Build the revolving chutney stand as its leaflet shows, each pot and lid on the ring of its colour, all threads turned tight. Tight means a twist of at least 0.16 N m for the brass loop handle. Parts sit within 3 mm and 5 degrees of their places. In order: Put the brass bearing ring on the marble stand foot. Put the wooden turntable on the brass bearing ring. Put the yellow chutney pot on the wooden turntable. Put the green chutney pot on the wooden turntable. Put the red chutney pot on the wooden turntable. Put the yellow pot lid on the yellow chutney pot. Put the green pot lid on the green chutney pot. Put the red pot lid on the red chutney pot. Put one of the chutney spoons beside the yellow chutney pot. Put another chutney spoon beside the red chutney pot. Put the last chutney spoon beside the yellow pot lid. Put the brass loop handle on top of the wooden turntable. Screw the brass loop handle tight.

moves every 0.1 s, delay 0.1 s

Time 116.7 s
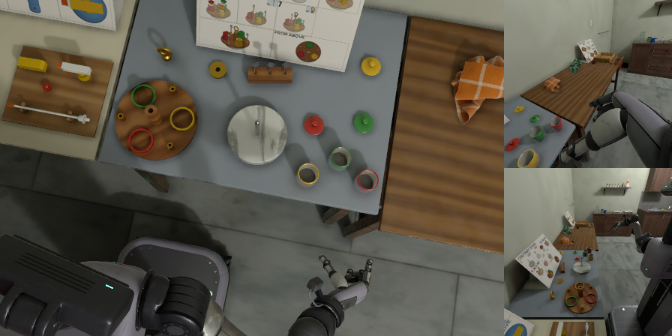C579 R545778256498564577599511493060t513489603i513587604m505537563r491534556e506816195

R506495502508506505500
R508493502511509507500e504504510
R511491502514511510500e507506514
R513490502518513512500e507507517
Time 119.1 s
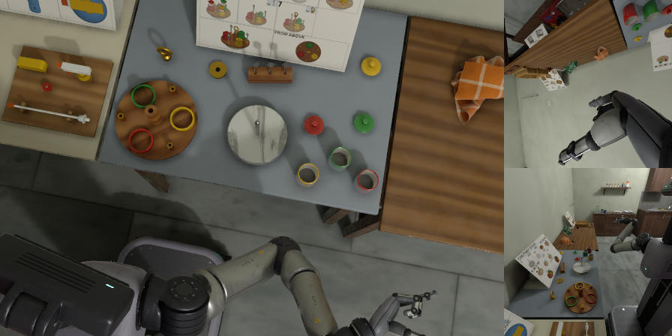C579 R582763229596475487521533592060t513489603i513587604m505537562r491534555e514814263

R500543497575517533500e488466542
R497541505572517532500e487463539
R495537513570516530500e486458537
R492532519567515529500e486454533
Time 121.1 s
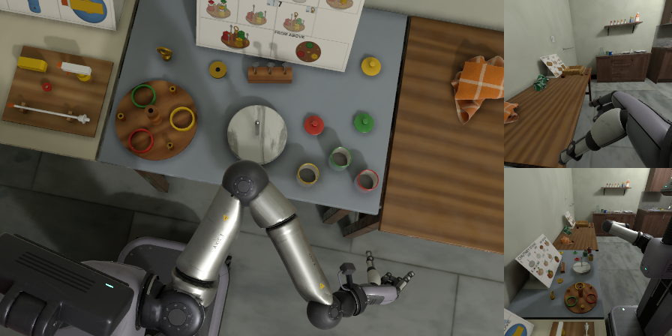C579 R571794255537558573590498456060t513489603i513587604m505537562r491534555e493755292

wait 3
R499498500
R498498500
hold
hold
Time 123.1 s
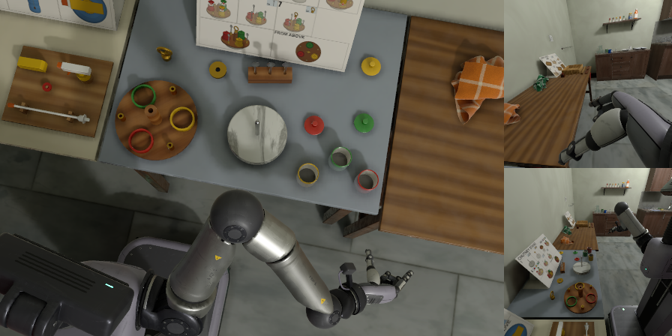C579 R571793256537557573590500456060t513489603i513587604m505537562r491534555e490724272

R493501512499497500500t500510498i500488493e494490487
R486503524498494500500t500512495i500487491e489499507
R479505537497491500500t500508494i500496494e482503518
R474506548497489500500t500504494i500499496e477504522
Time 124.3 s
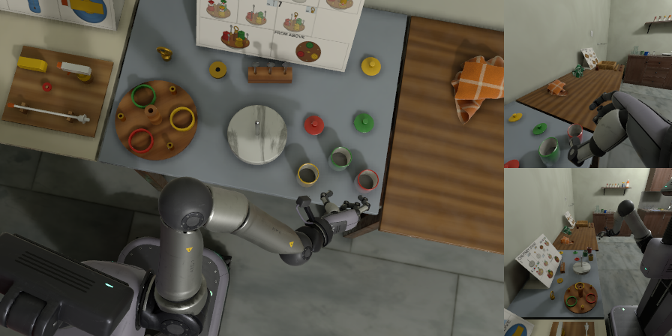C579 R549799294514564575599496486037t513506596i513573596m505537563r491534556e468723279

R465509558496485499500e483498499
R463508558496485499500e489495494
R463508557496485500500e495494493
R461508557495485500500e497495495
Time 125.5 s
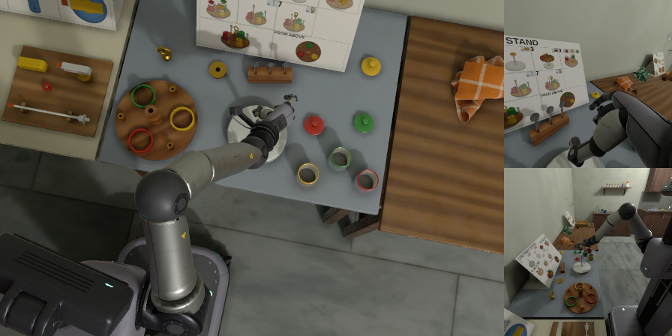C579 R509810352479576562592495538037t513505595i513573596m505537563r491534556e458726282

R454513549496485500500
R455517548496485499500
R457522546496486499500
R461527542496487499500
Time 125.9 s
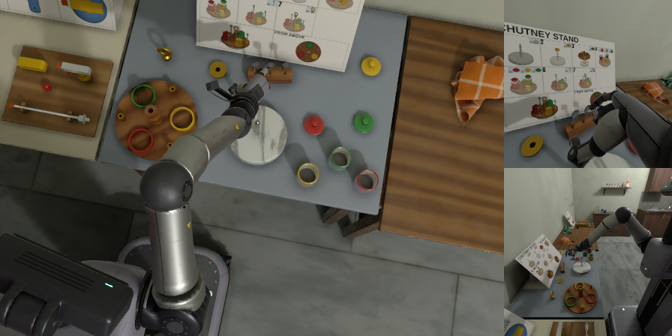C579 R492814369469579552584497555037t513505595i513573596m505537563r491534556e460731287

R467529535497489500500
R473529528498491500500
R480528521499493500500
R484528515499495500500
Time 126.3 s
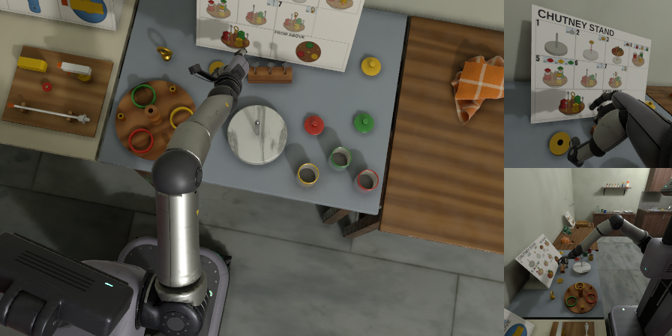C579 R478825384462582543574499568037t513505595i513573596m505537563r491534556e463741294

R488529511499496499500
R490530509
R493531506500498500500
R495531504e494528509
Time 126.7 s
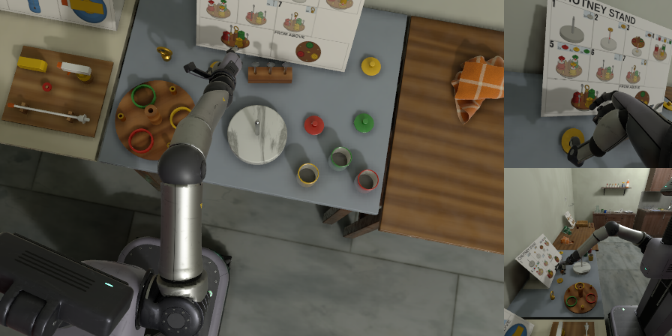C579 R473835388460583539570500572037t513505595i513573596m505537563r491534556e463751299

R497530502500499500500e494527508
R498525501
R499516500
R500508499
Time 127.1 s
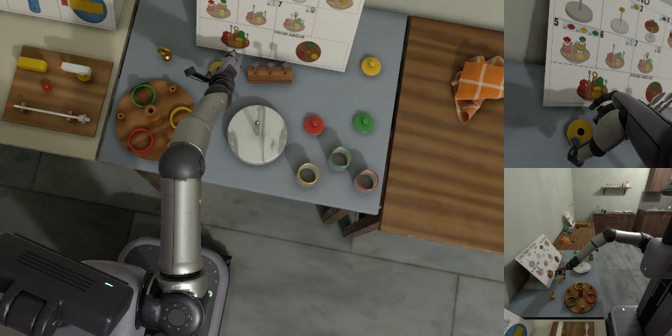C579 R472846390459583538569500573037t513505595i513573596m505537562r491534556e462760302

hold
hold
hold
R498504498
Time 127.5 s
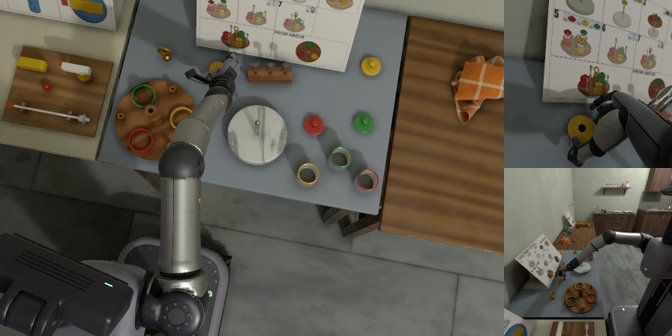C579 R472848390459583538569500573037t513505595i513573596m505537562r491534556e461762302

R497509497
R497513497
R497513499
R498509500
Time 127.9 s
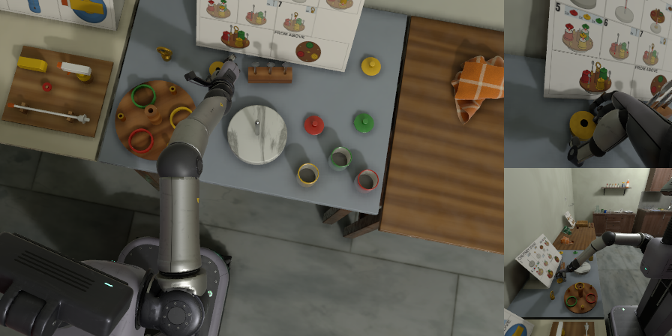C579 R472851389459583538569500573037t513505595i513573596m505537562r491534556e460764303

hold
hold
Rt499502497i500496495
Rt499505496
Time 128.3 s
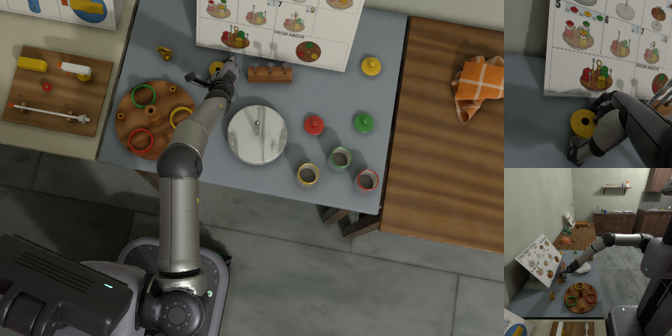C579 R472852389460583539569500572037t514505595i513573596m505537562r491534556e460766303

R499503500i500495496
Rt499506498i500496499
Ri500495500
Ri500500501
Rt500504499i500498499r500500499
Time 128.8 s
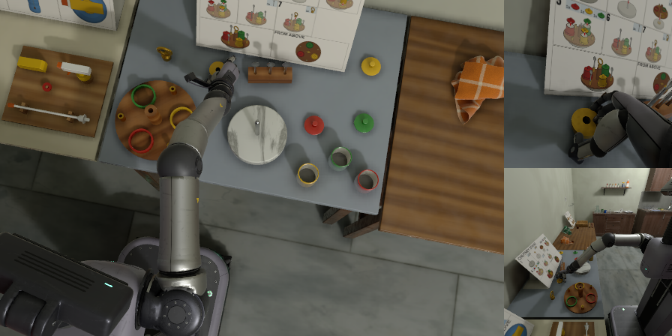C579 R471853389460583539569500572029t513511591i513567591m505537562r491534556e460766303

Rt500507499i501495499m500500498r500500497
Rt500509499i501492498m500500497
hold
R499501499i501492498m500500497r500500498
Rr500500498
Rm500500497r500500498
Rr500500498
hold
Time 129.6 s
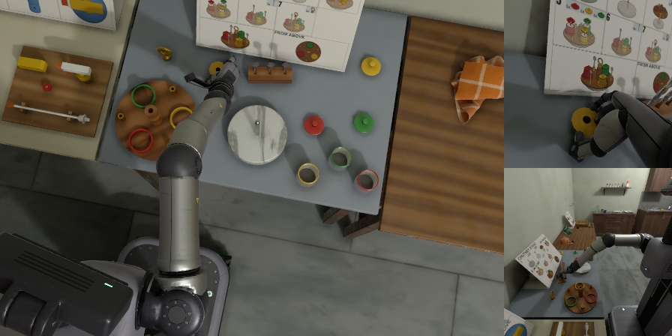C579 R471853389460583539569500572027t514512591i513567591m505537558r491534552e460767303

R500501500m500500498r500501498
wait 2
R500492499m500500498r500501498
R501481497500501500500
R504465491501503500500
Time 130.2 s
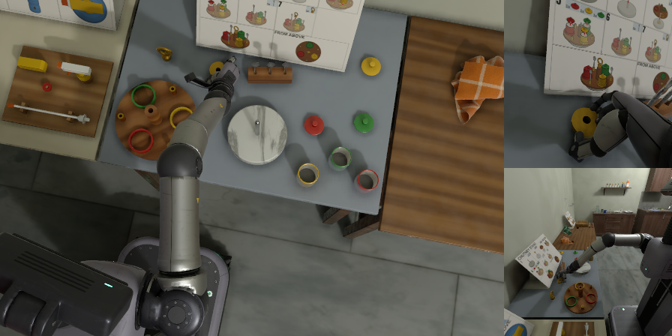C579 R471853389459583538569500572027t513512591i513567591m505537555r491535549e460766303

R508453482501506500500
R514448471500509500500
R519449463500511500500
R523453456499513500500
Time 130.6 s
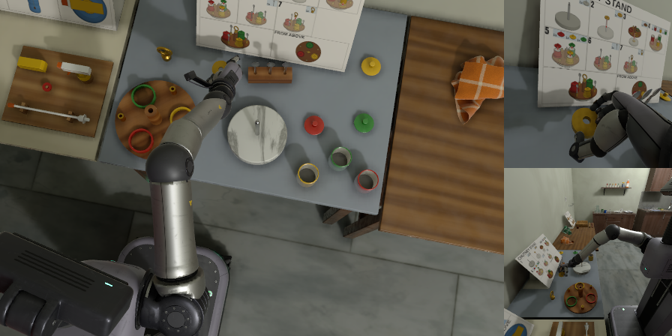C579 R475838383462583542574500567027t513512591i513567591m505537553r491536547e457753299

R525456452500515500500e489452472
R526460449499516500500e491456470
R527463448500517500500e495459468
R527466447499516500500e497462467
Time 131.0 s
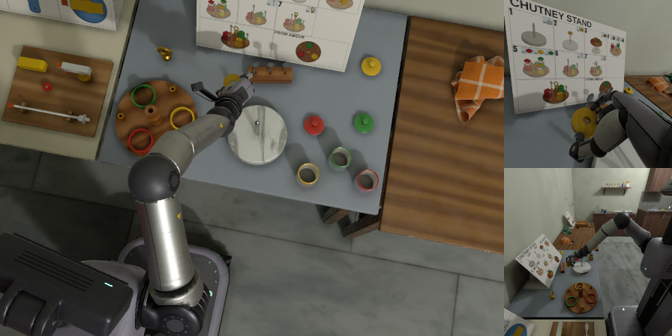C579 R484823367470583548585500553027t513512591i513567591m505537553r491536547e453736290

R527468448499516501500e497466467
R525473452499515501500e495473471
R522480458500514501500t502508498m500501499e494481476
R517491466500511500500e496489485
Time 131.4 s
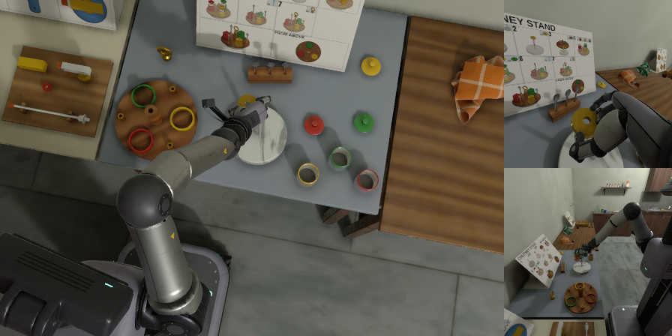C579 R494813350479583552593501537027t513512591i513567591m505537553r491536547e451724279

R513500475500508500500e500495493
R507504485e502499499
R503504493e502500502
Re500501502
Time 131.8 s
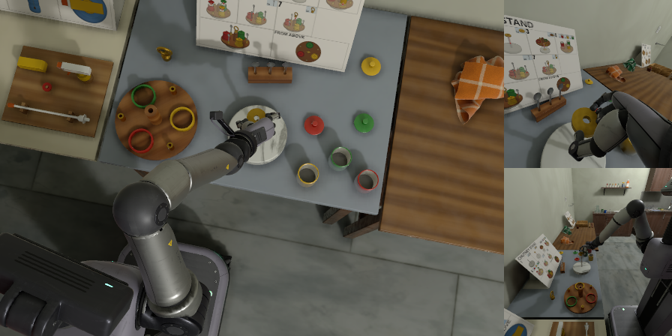C579 R499813342483582554596501528027t514513591i513567591m505538552r491536547e451721276

hold
R499500500
hold
hold
hold
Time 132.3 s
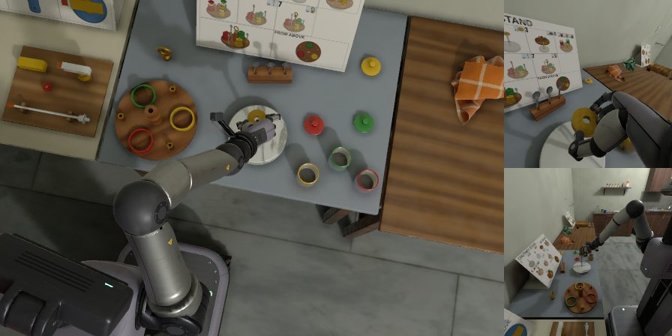C579 R499813342483583554596501528027t514513591i513567591m505538552r491536547e451721276

R500503500
R500507500
R500511500e504506508
R500512500t499507499e505506508
R499512500e506506508
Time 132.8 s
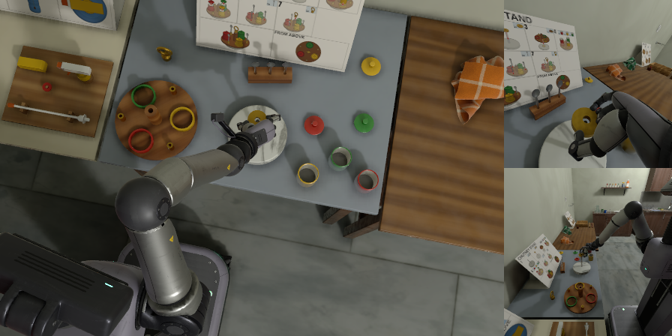C579 R499816342483583554596501528027t514513591i513567591m505538552r491536547e451723278

R499512499e506506507
R499512499e506506508
R499515499e507507509
R499521500e511511513
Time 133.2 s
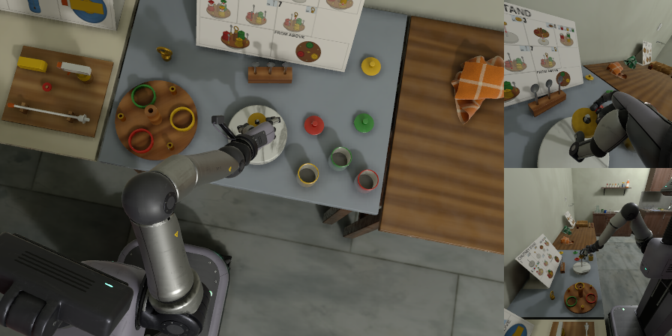C579 R499821342483583554596501528027t513513591i513567591m505538552r491536547e453725280

R499529500e515516517
R500534499e518520520
R500537499e516524521
R500538499e512527522
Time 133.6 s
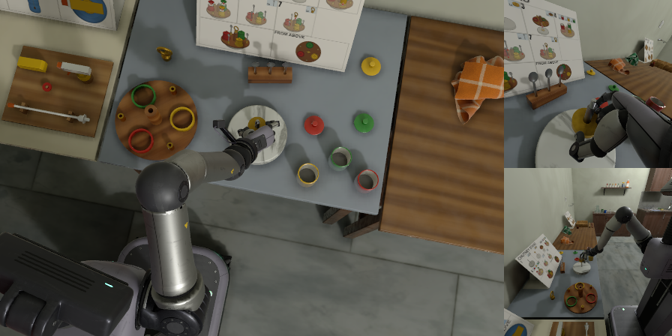C579 R499831342483583554596501528027t513513591i513567591m505538552r491536547e458730286

R499537499e508529521
R499531499e506525517
R499523499e504520512
R499514499e503513507
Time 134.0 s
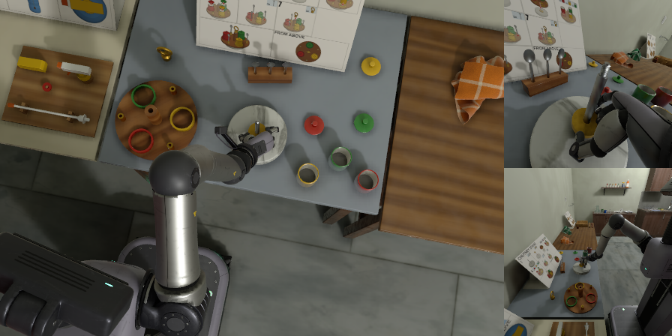C579 R499842342483583554596501528027t513513591i513567591m505538552r491536547e461739293

R499507500e501507504
Re501503502
hold
hold
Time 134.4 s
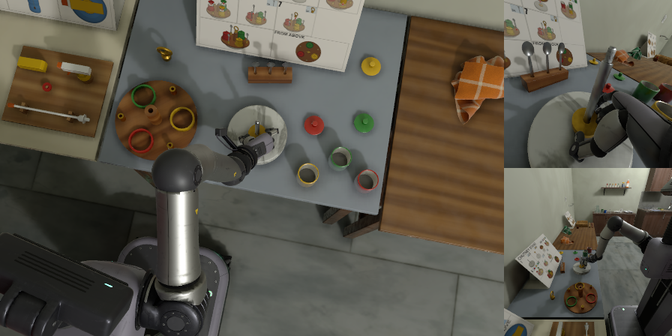C579 R499846342483582554596501528027t513513591i513567591m505538552r491536547e462742295

hold
R499501499t501504499i501496499
Rt500500501i500499500
Rt499498500i500501500
Rt498497501i499502501
Rt499498500
Ri500502501
Rt499498501i500502501
hold
Ri499502501
Ri499502501
R500498499t500493504i499507505m500499503r500499503
R500492497t500491505i499508506m500500505r500499504
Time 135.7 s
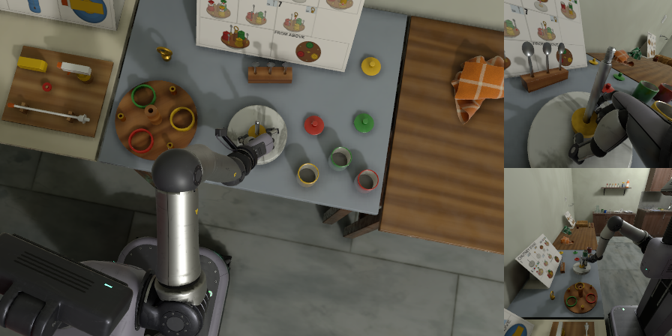C579 R499845342483582554596501528031t513510591i513569592m505538552r491536547e462742295

R501485494t500491504i499509506m500500505r500499505
R502479491t499497501m500500505r500499505
R503477489t500502499i501498499m500500504r500499504
R502479488i501496498m500499504
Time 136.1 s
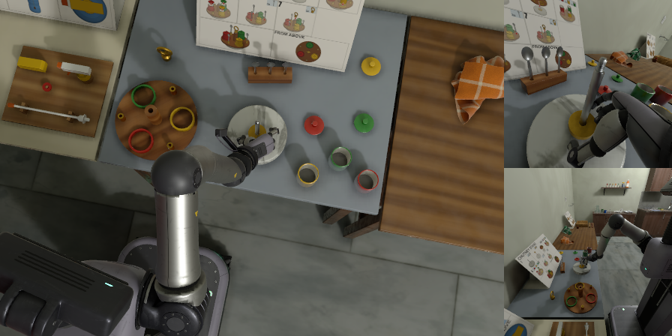C579 R499842341483583554596501528044t513502596i512578598m505537558r491534553e462738293

R501485491
Ri500498499r500500501
R500497498m500500501
hold
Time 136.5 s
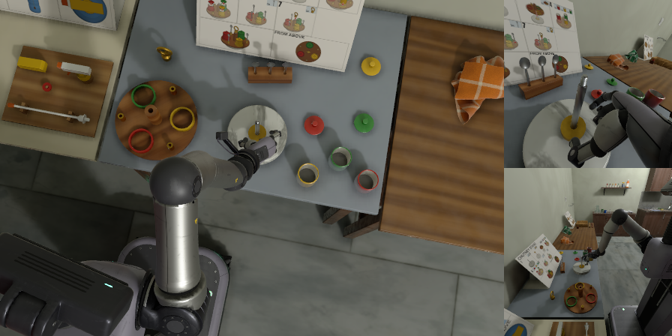C579 R500836338483582554596501528038t513505595i513574596m505536562r491534555e463733289

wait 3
Rt500499503i500502503m500500504
Rt501495507i502507507m499504519
Rt502489508i505512508m499522536
Rt501487506i504510506m500544538
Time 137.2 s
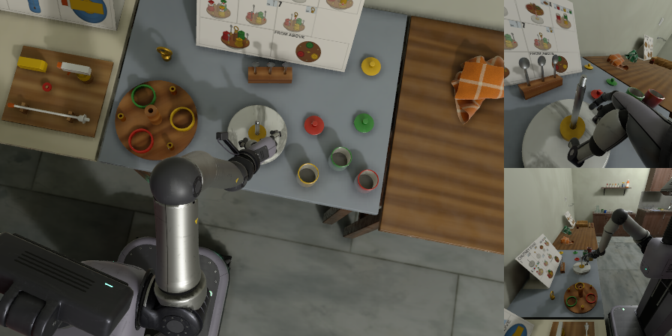C579 R500836337483583554596501528041t513503598i513577599m505536568r491534556e463733289

Ri505507502m501545524
Rt499496500
Rt499498500i503502500m501517500
hold
